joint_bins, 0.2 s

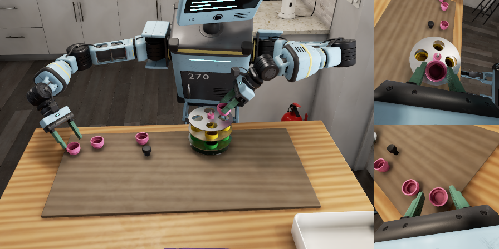R joints 109 75 -84 73 -52 71 -70, 551 -489 69, 32 58 -75, 87 -50 -2, 62. L joints 145 51 -105 123 -61 46 -16, 429 75 187, 9 -66 -75, -99 -15 1, 49. Torso joints 392. Base. Camera 1614 87 920, -82 -10 -57, -12 99 -1

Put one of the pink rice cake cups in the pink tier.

128 128 128 127 128 128 127 144 134 116 124 124 124 139 137 105 128 128 128 128
